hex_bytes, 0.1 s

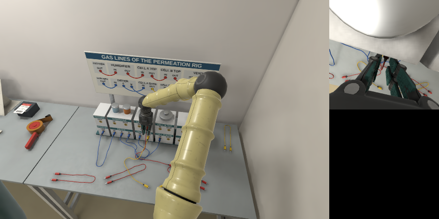R -94 915 778, -1 100 -6, 99 1 -13, 22. Camera 1945, 2 68 73, 100 -3 0

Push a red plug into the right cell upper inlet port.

7C97FE7DB800800800CEC
